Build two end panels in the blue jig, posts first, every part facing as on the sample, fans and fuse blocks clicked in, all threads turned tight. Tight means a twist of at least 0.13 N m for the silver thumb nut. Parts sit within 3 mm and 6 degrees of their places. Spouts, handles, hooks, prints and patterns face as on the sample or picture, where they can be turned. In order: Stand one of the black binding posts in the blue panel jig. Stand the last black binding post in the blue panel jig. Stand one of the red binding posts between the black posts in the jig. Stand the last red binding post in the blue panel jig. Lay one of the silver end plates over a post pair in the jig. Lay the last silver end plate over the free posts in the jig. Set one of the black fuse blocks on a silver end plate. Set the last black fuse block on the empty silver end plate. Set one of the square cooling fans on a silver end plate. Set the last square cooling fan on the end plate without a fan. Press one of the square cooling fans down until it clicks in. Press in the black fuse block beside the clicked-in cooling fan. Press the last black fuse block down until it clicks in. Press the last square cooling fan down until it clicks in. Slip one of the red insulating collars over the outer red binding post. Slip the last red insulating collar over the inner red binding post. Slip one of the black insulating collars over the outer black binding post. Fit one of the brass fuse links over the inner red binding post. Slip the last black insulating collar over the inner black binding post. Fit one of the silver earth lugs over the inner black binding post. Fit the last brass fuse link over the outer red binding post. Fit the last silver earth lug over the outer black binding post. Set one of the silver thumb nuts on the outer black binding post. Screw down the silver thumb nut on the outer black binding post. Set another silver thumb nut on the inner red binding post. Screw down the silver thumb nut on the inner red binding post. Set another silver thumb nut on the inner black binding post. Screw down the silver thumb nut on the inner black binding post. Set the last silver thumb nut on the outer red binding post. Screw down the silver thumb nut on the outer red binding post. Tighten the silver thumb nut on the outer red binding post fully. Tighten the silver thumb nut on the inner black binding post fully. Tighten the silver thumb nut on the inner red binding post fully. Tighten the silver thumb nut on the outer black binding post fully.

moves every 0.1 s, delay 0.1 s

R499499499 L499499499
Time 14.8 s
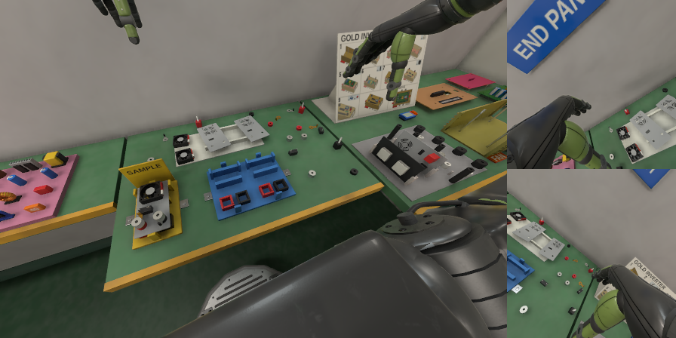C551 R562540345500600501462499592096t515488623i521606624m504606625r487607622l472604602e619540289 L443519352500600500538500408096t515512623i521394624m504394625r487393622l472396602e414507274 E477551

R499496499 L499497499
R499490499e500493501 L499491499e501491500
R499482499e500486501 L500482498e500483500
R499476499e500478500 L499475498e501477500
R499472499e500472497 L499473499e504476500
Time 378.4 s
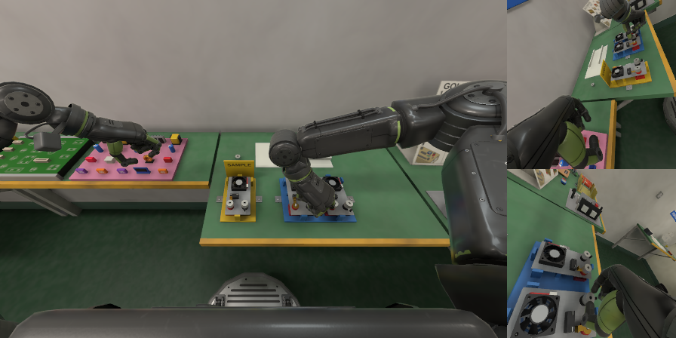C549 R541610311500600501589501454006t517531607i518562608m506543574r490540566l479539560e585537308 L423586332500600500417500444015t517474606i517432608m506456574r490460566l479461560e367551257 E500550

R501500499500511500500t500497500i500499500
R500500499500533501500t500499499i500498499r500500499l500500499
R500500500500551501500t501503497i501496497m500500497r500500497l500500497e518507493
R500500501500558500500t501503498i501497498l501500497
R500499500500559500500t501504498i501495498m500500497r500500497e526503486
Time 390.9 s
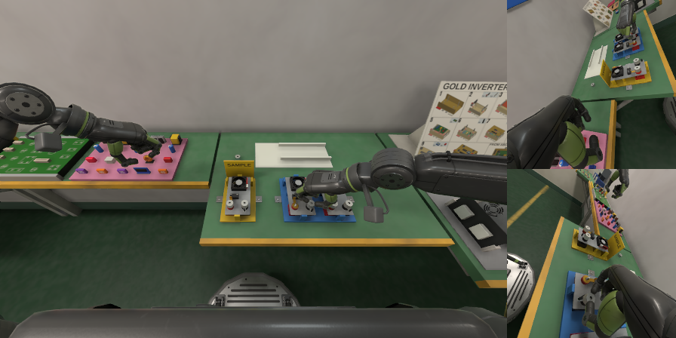C549 R542610313500600501412499548006t517532606i518561608m507545563r490542556l478542551e626539267 L423586332500600500417500444015t517474606i517432608m506456574r490460566l479461560e367551257 E500550

R501499499500533500500e503520498
R501499500500523500500
R501499500501510500500
hold
R500499500500500500500
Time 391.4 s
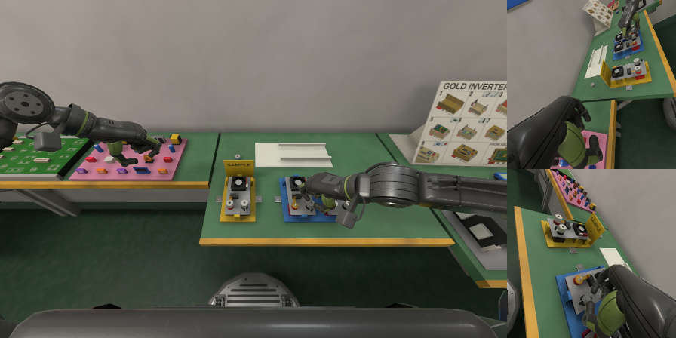C549 R542610313500600502437499578006t517532607i518561608m507545563r490543556l478542551e627547265 L423586332500600500417500444015t517474606i517432608m506456574r490460566l479461560e367551257 E500550

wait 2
Rt501505498i501493497
Rt500502499i500497499
Rt500499500i500501500
Rt500497500i500503500
Rt500495501i500505499
Rt500494501i499507500m500499504r500498504l500499503
Rt500496500m500498507
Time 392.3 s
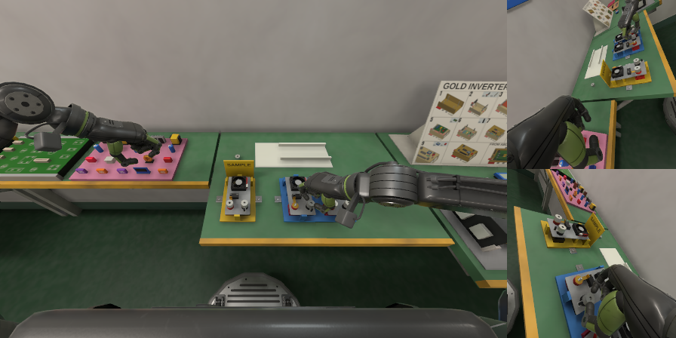C549 R542610313500600501437499578010t517529607i518564608m507545563r490543556l478542551e627547265 L423586332500600500417500444015t517474606i517432608m506456574r490460566l479461560e367551257 E500550

Rt500498499i499503500m500499509r500498507l501498506
Rr500500504l500499504
Rm500501504r500500504l500500503
R500498499r500500502l500500502
R498493502500499500500m499500502r500500502
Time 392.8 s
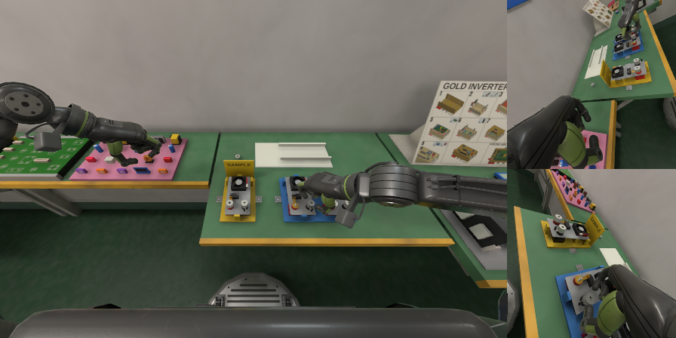C549 R542610313500600501437499578016t517525606i517569608m507543572r490541563l478540557e627547265 L423586332500600500417500444015t517474606i517432608m506456574r490460566l479461560e367551257 E500550

R495487506500498500500r500500502
R487488519500494500500m500500501l501500501
R477492532500490500500r500499501
R470497540500487500500r500499501
R467500544500486500500l500499501
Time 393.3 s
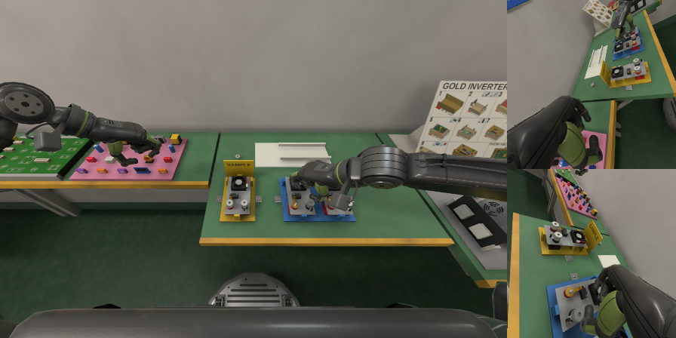C549 R536605321500600501431499572016t517525606i517569608m506543574r490541566l479540559e622543275 L423585332500600500417500444015t517474606i517432608m506456574r490460566l479461560e367551257 E500550

R466501544501485500500
R465502543501485501500e462496540
R464502542501484501500e459502538
R464503541501484500500
R462503538501483500500
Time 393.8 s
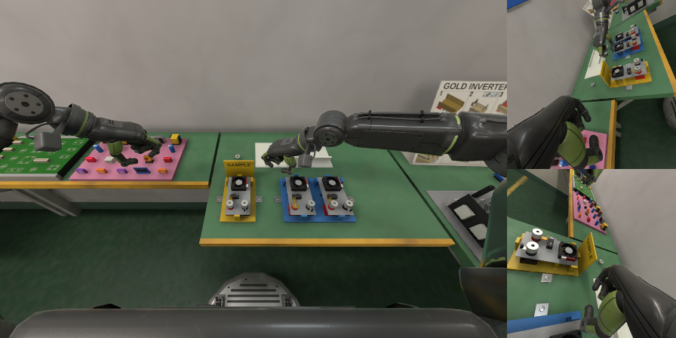C549 R517606344500600501413499550016t517525606i517569608m506544574r490540566l478539560e603541297 L423586332500600500417500444015t517474606i517432608m506456574r490460566l479461560e367551257 E500550

R460503536501482500500
R458503534501482500500
R458504531501481500500
R461506527501482500500
R466508523501485501500
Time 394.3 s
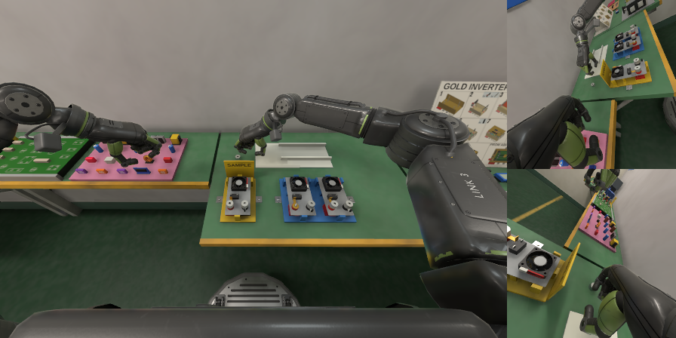C550 R493609365500600500401500515016t517525606i517569608m506544574r490540566l478539560e568555314 L423586332500600500417500444015t517474606i517432608m506456574r490460566l479461560e367551256 E500550

R478510515501490501500
R490511508501495500500
R498507503
hold
hold
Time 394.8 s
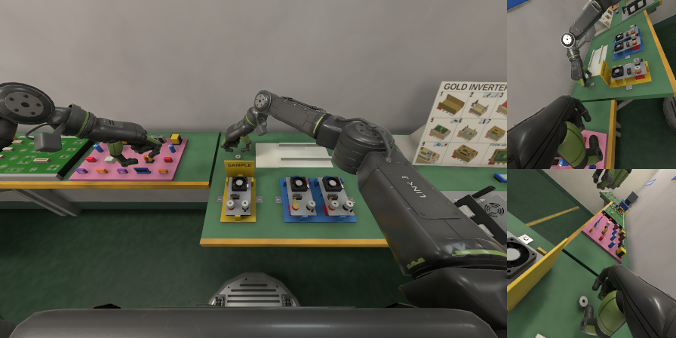C550 R484614371500600500400500502016t517525606i517569608m506544574r490540566l478539560e555559315 L423586332500600500417500444015t517474606i517432608m506456574r490460566l479461560e367551256 E500550

hold
R501499500500500500500
hold
R501502499
R501510499e497502499
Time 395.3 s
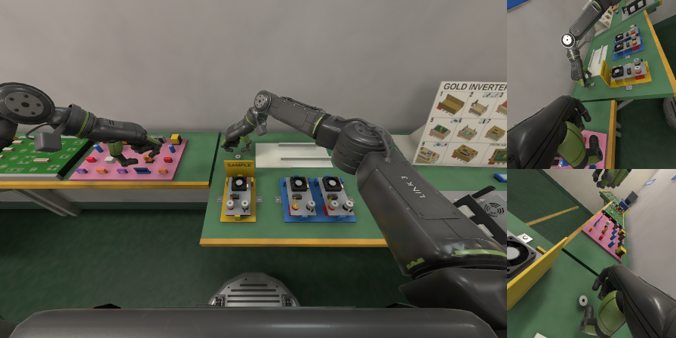C550 R484614371500600500400500502016t517525606i517569608m506544574r490540566l478539560e555559315 L423586332500600500417500444015t517474606i517432608m506456574r490460566l479461560e367551256 E500550

R501515499
R501514499
R501509499
R501504499
hold
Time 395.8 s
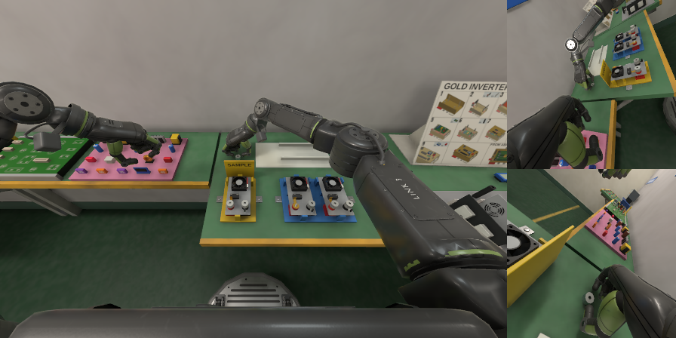C550 R485620371500600500400500502016t517525606i517569608m506544574r490540566l478539560e554562315 L423586332500600500417500444015t517474606i517432608m506456574r490460566l479461560e367551256 E500550

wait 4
R502498499
hold
hold
hold
Rt501505500i501495500
hold
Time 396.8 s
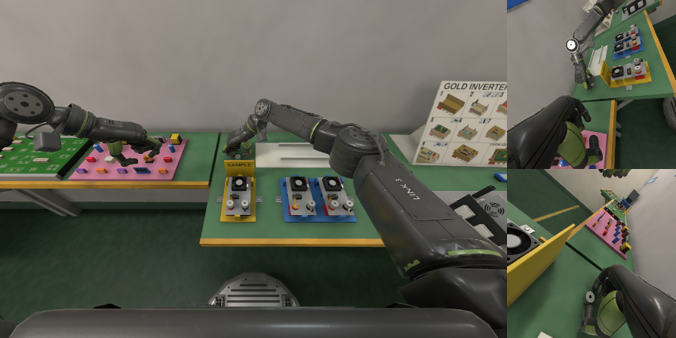C550 R485621371500600500400500502016t517525606i517569608m506544574r490540566l478539560e554562315 L423586332500600500417500444015t517474606i517432608m506456574r490460566l479461560e367551256 E500550

Ri501495500
Rt500502500i500495500
Ri501495500
Rt500502500i501495500
Rt500503500i501495500
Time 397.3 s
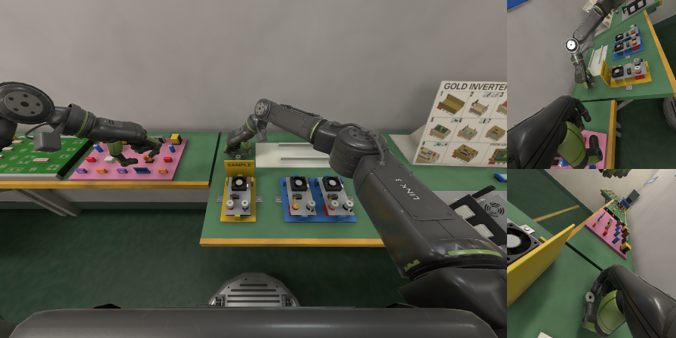C550 R485621371500600500400500502007t518530607i518561608m507544574r490540566l478539560e554562315 L423586332500600500417500444015t517474606i517432608m506456574r490460566l479461560e367551256 E500550

Rt500500499i500499499
Rt500502498i500497498m500500499r500500499l501500499
Rt500505497i500495496m500500497r500500497l501500497
Rt500507497i501494496
Rt500506497m500500497r500500497l501500497
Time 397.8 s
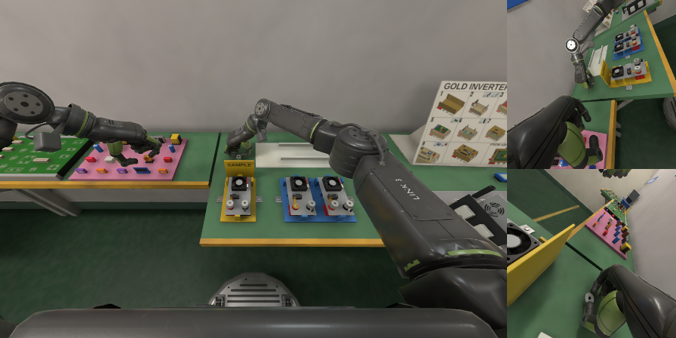C550 R485621371500600500400500502006t518531606i518560608m507544573r490540565l479539559e554562315 L423586332500600500417500444015t517474606i517432608m506456574r490460566l479461560e367551256 E500550

Rt500506497i501492496m500500497r500500497l501501497
Rm500500497r500500497
Rm500500497r500500497l500500498
R501497499m500500497r500500497l500500498
R501493499
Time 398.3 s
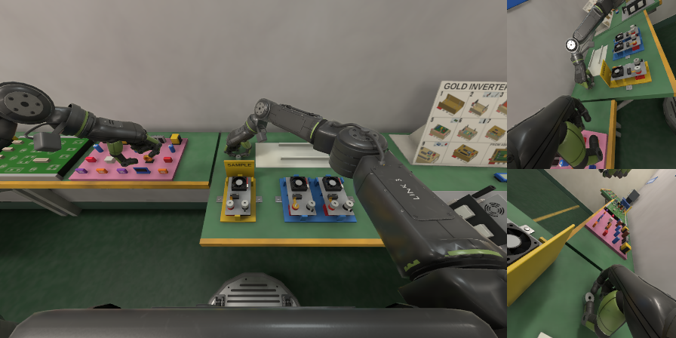C550 R485620371500600500400500502006t518531607i518561608m507544569r490540561l479540554e554562315 L423586332500600500417500444015t517474606i517432608m506456574r490460566l479461560e367551256 E500550

R501485499i502491496m500500497r500501498l500501498
R501475498500499500500
R503465496500497500500m500500497r500501498
R506454493500492500500
R510449488500486500500i501492496m500501498r499501499l500501499e505474501
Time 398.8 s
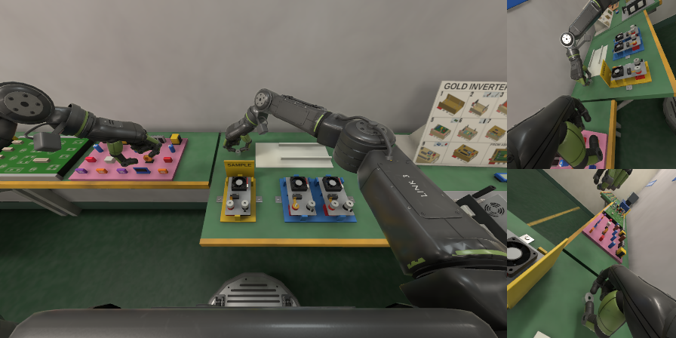C550 R485611371500600500400500500006t518531607i519560609m507544564r490540558l479540552e556557315 L423586332500600500417500444015t517474606i517432608m506456574r490460566l479461560e367551256 E500550

R514455481500478500500e505477499
R518466477500472500500
R520480475499469500500r500502499l500501500
R521492474499467500500
R521497473500467500500
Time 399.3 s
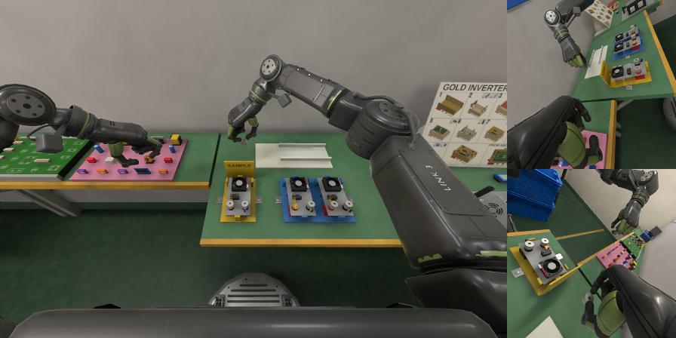C550 R493591360500600501411500454006t518531607i518560609m507545563r490542556l478542551e559548315 L423586332500600500417500444015t517474606i517432608m506456574r490460566l479461560e367551256 E500550

R521499473500467500500e503499499
R521500473499466500500e500499500
R522500473499466500500e502500500
R522500472500466500500e506500500
R521501473500467499500e508499498
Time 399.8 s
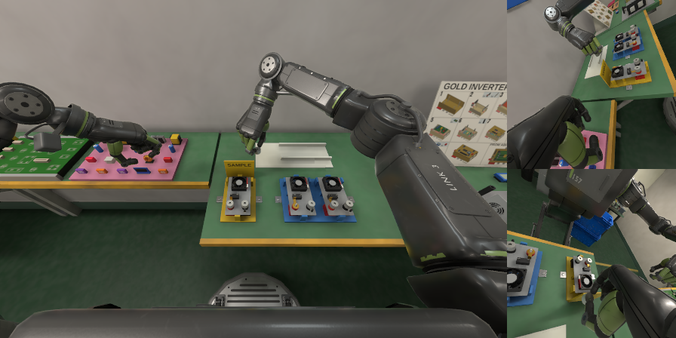C550 R504590346499600501455500411006t518531607i518560609m507545563r490543556l478542551e563547315 L423586332500600500417500444015t517474606i517432608m506456574r490460566l479461560e367551256 E500550

R521501473500466499500e506491499
R521500473499466499500e508482497
R521499473499467499500e508480497
R522500473500467500500e509476496
R521501473500466500500e509470493
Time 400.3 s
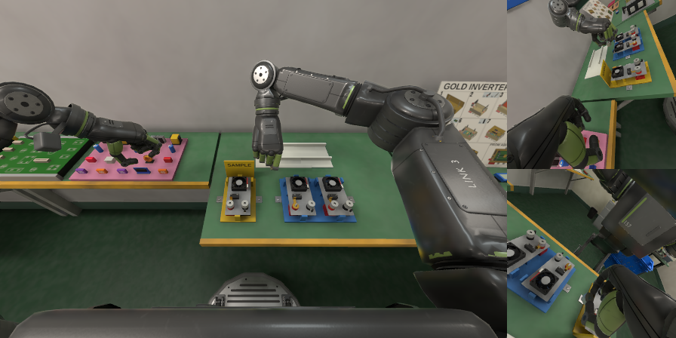C550 R514590332499600501515502401006t518531607i518560609m507545563r490543556l478542551e568538313 L423586332500600500417500444015t517474606i517432608m506456574r490460566l479461560e367551256 E500550

R521500473499467500500e507472493
R521500473499467499500e506476493
R521503474500467499500e508479492
R521509474500467500500e510488494
R519517475500470500500e510499497
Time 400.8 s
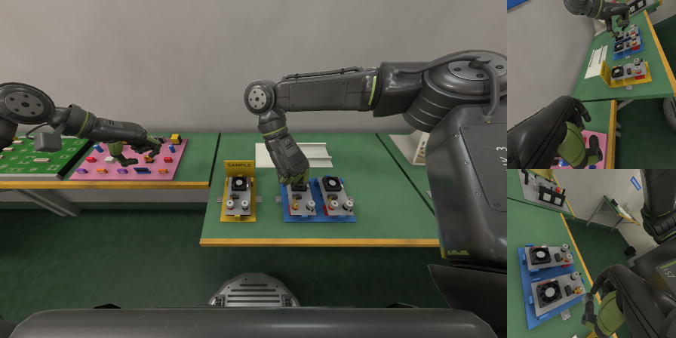C549 R524591319499600502566502425006t518531607i518560609m507545563r490543556l478542551e572527310 L423586332500600500417500444015t517474606i517432608m506456574r490460566l479461560e367551256 E500550

R516526480500477500500e506509501
R510530487500485500500e501515504
R505525494499492500500e499513504
R502516498
R501506499500500500500
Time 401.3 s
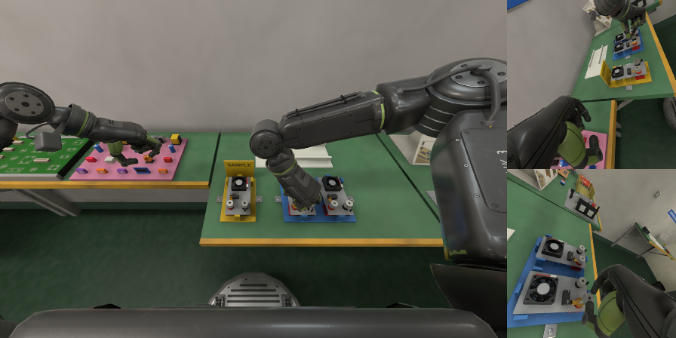C549 R530604311499600501589502454006t518531607i518560609m507545563r490543556l478542551e575531310 L423586332500600500417500444015t517474606i517432608m506456574r490460566l479461560e367551257 E500550

hold
hold
R500500499
R500501499
R500503499501500500500
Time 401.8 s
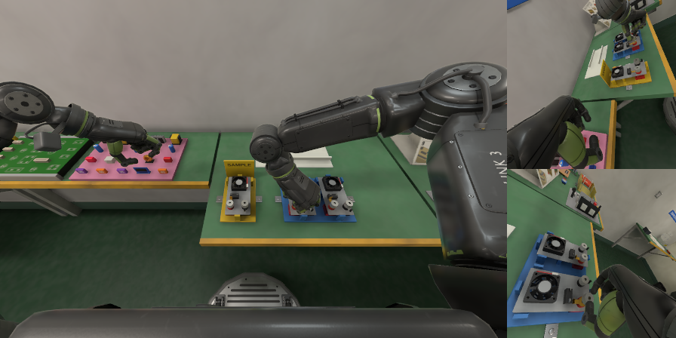C549 R530606311499600501589501455006t518531607i518560609m507545563r490543556l478542551e574532311 L423585332500600500417500444015t517474606i517432608m506456574r490460566l479461560e367551257 E500550

R500504499
R501505499
R501504499
R501502499
hold
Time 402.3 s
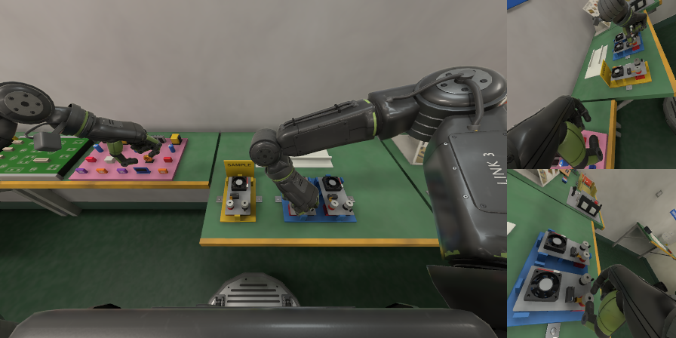C549 R530609311499600502589502455006t518531607i518560609m507545563r490543556l478542551e574533311 L423586332500600500417500444015t517474606i517432608m506456574r490460566l479461560e367551257 E500550

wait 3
R501500499
Rt499506496
hold
hold
Re502506501
R500500499e507517502
Re509526502
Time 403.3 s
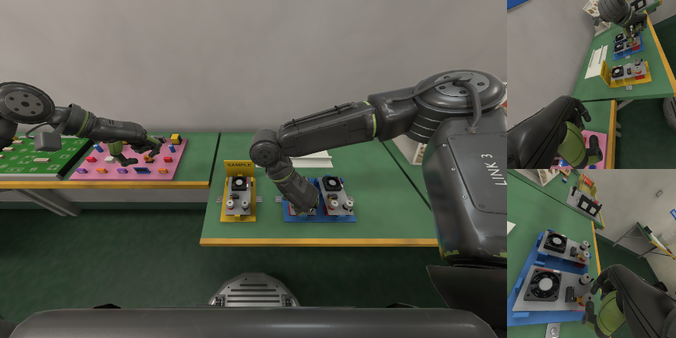C549 R530609311499600502589502455006t518531607i518560609m507545563r490543556l478542551e574534311 L423586332500600500417500444015t517474606i517432608m506456574r490460566l479461560e367552257 E500550

Re507529502
Re505525501
hold
hold
hold
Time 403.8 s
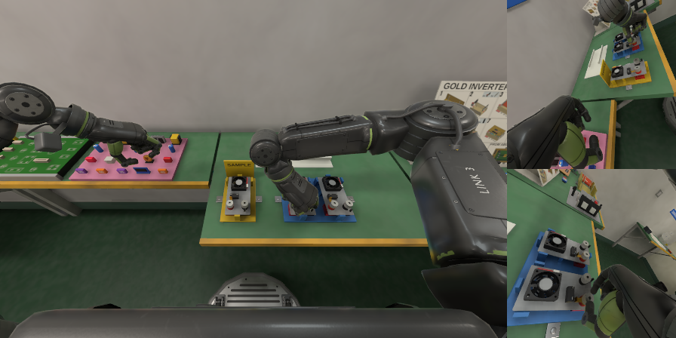C549 R530609310499600502589502454006t518531607i518560608m507545563r490543556l478542551e577546312 L423586332500600500417500444015t517474606i517432608m506456574r490460566l479461560e367551257 E500550

R501500499500500501500
hold
R500500500500505500500
R500501501500527500500e506500498
R500501501499549500500
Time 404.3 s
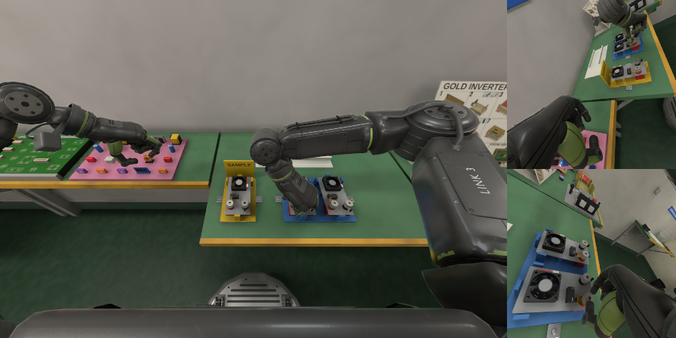C549 R530609311499600502585502448006t518531607i518561608m507545563r490543556l478542551e578546312 L423586332500600500417500444015t517474606i517432608m506456574r490460566l479461560e367551257 E500550

R500501501499559500500e523506492
R501501501500560500500
R501501501500561500500e536504483
R501501501500561501500
R501500501500561501500e542502474
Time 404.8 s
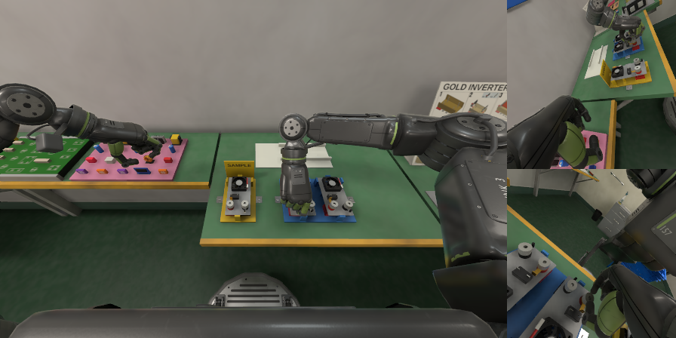C549 R530609312500600501495501400006t517531607i518561608m507545563r490543556l478542551e590548307 L423586332500600500417500444015t517474606i517432608m506456574r490460566l479461560e367551257 E500550

R502500501500561501500
R502501500500561501500e543498464
R503501500500559501500
R503500500500556501500
R503500499500552501500e527492466
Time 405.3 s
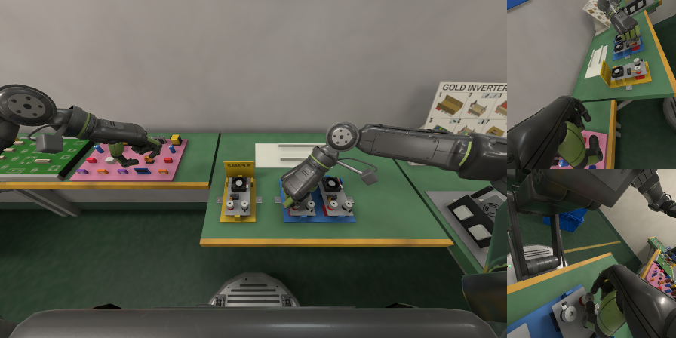C549 R530610313500600501409501459006t517531607i518561608m507545563r490543556l478542551e612549290 L423587332500600500417500444015t517474606i517432608m506456574r490460566l479461560e367552257 E500550

R502500499500546501500
R502500498500540500500
R502500498500537500500
R501501498500536501500e507506489
R501501498500536501500e505519493
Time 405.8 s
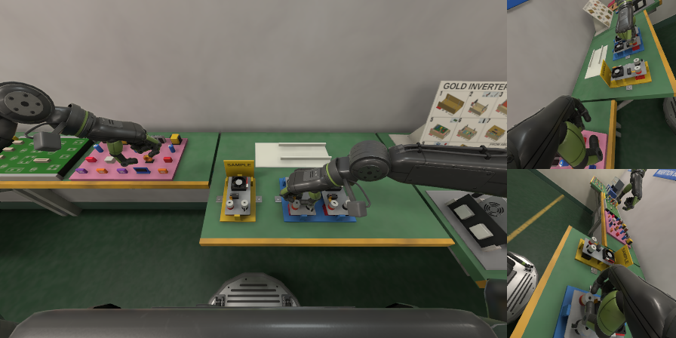C549 R531609313500600501406500535006t517531607i518561608m507545563r490543556l478542551e621544277 L423585332500600500417500444015t517474606i517432608m506456574r490460566l479461560e367551257 E500550

R501500498500538500500e502527498 Le501500500
R501500498500535500500e497527504
R501500499501521500500
R500500499501508500500
hold
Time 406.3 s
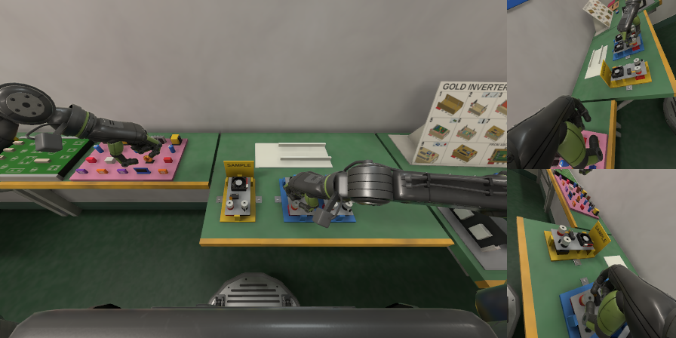C549 R531609313500600501437499577006t517531607i518561609m507545563r490543556l478542551e622555277 L423586332500600500417500444015t517474606i517432608m506456574r490460566l479461560e367552257 E500550

hold
R501500499500498500500t499504498i501494497
R501500499500494500500t500501499i501498499
R500501498500482499500t500499500i500501500
R500501499500469499500t500496501i500504500
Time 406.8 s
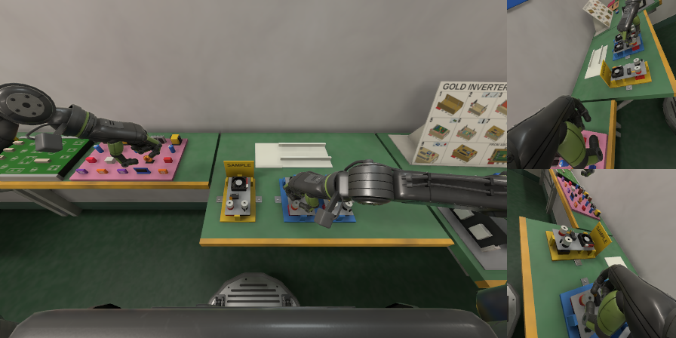C549 R531609313500600501432499573006t517532607i518561608m507545563r490543556l478542551e622555276 L423586332500600500417500444015t517474606i517432608m506456574r490460566l479461560e367552257 E500550

R500500499500463500500t500495501i499505500
R500498501500462501500t500497500e499491504
R500499500500462501500i499503500m500499502r500499502l500499501
R499499500500461500500m500499506r500498504l500498503
R499499499500455500500i500500499r500499503l501498506e486516521
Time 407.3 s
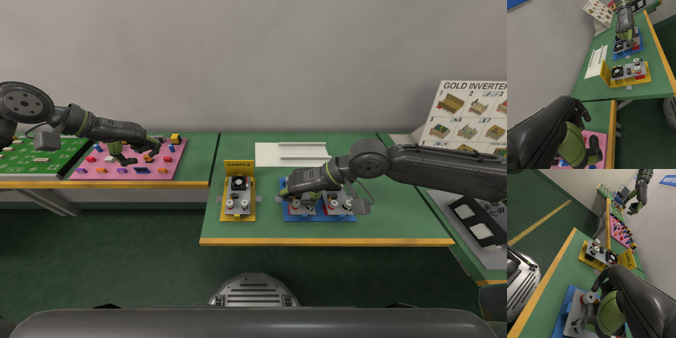C549 R531609313500600501400500507013t517527607i517567608m507544565r490542558l478541552e620551279 L423585332500600500417500444015t517474606i517432608m506456574r490460566l479461560e367551257 E500550

R499499498500448500500m500500506r500499506l500499504
R499499498500443500500m500500506r500499505l500500502
R498499498501441500500r500499505l500500502
R499500497500440500500m500500503r500500502e460503537
R500499497500440499500r500500502e457496535
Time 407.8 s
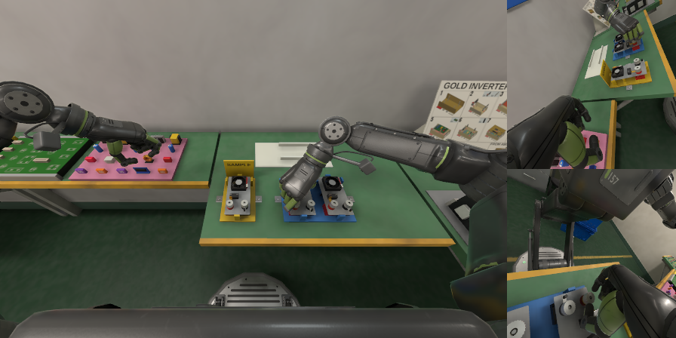C549 R530609312499600501434500425013t517527607i517566608m507543573r490540564l478540557e609557293 L423585332500600500417500444015t517474606i517432608m506456574r490460566l479461560e367551257 E500550

R501499498501440499500l501500501e457492531
R501500498501440499500m500500501l501500501e457489527
R501499498501440499500e460472523
R502499498501440499500l500499501e459455518
R503499498500441499500e462454512
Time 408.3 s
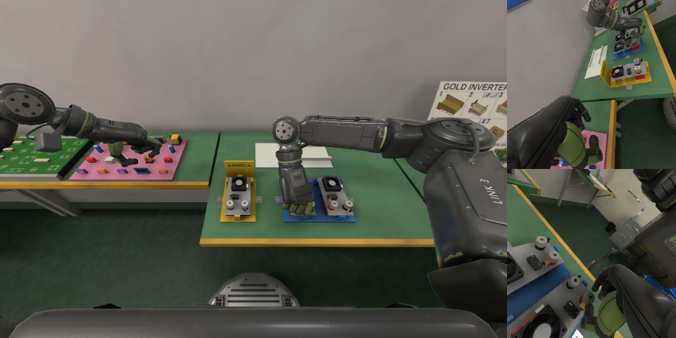C550 R529610311499600501538502408013t517527607i517566608m507543574r490540566l479540559e587552308 L423586332500600500417500444015t517474606i517432608m506456574r490460566l479461560e367552256 E500550

R504500498500442499500e471467506
R503499499500459500500e482484503
R502499499500482500500
hold
hold
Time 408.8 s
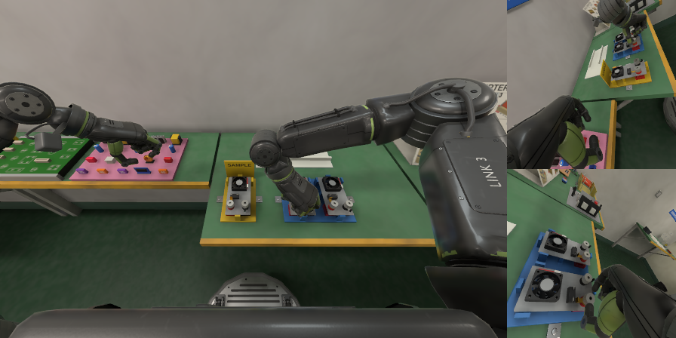C549 R531610311500600501589501455012t517527607i517566608m507543574r490540566l478539559e575537312 L423586332500600500417500444015t517474606i517432608m506456574r490460566l479461560e367551257 E500550

R500500499t500503499i500498500
R499500499500502500500t500505499i500495500
Rt500505500
R501499499500505501500i500495500
R501499499500523501500t500498500i500499500
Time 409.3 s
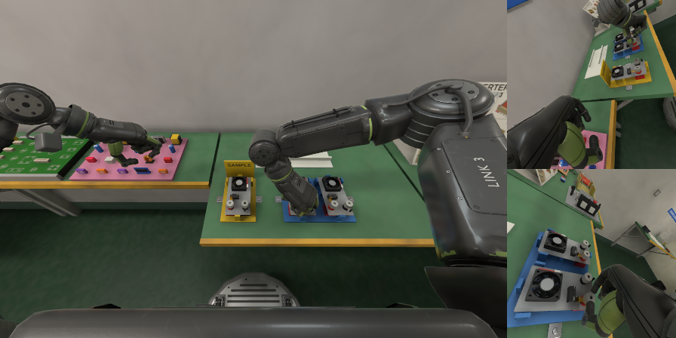C549 R530610311499600501587501451006t517531607i518562608m507543574r490540566l478539559e575538312 L423586332500600500417500444015t517474606i517432608m506456574r490460566l479461560e367551257 E500550

R500500499500543500500t500500499i500498499m500500499e513507497
R500500500500552500500t501503498i501496498m500500497r500500497l501501498
R500499501500553501500t501502499i501497499e526504491
R500499501500553501500t501504499i501496499m500500497r500500497l501500497
R501499500500553500500i501494498m500500497r500500497l500500498e533504485
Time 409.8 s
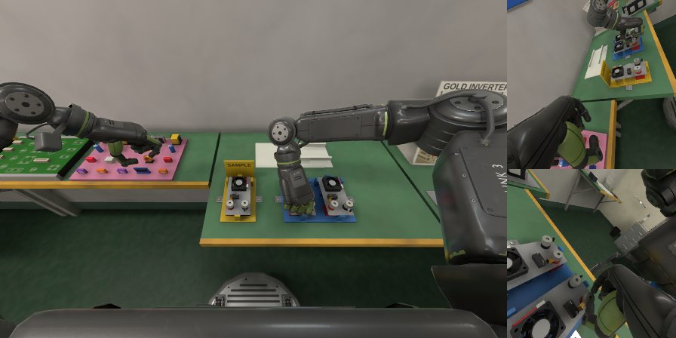C550 R530610311499600501525502403006t518531606i518561608m507543572r490540564l479540557e584540309 L423586332500600500417500444015t517474606i517432608m506456574r490460566l479461560e367552257 E500550

R501499500500553500500t500505498i501493497m500500497r500500497l500500498e535500481
R501499500500553501500t500506498m500500497r500500497l500500498
R502500500500553501500t500507497i501492496m500500497r500500497l500501498e538499473
R502500500500553501500m500500497l500501498
R502500500500553500500
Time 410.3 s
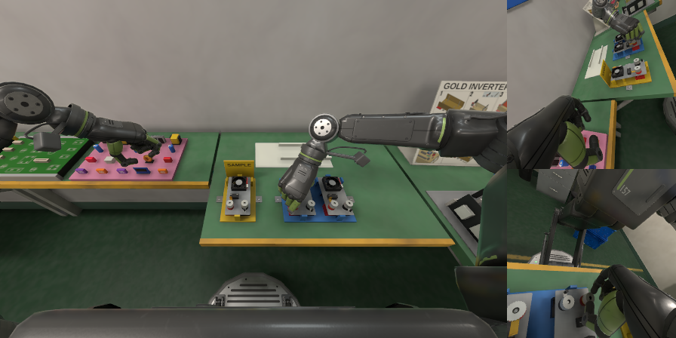C549 R530609312500600501433501426006t517531607i518561608m507544567r490540559l479540554e603541298 L423586332500600500417500444015t517474606i517432608m506456574r490460566l479461560e367551257 E500550

R502500500500552500500m500500497r500501498l500501498e530494468
R502499499500547501500
R502500499501542500500e515484477
R502500499501538500500m500501499r499501499l500501499
R501500498500534500500
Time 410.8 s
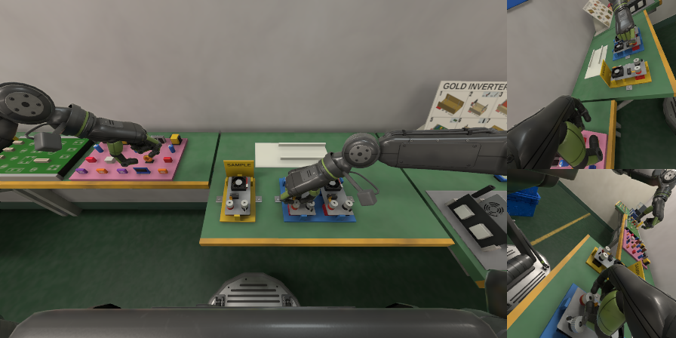C549 R530609313500600501400500505006t517531607i518561608m507544564r490541557l478541552e616536283 L423586332500600500417500444015t517474606i517432608m506456574r490460566l479461560e367551257 E500550

R501500498499530501500e505496491
R501500498500528501500r500502499e508514492
R501500498500531500500e510526494
R501500499500534500500e507532498
R501500500500534500500e503532503
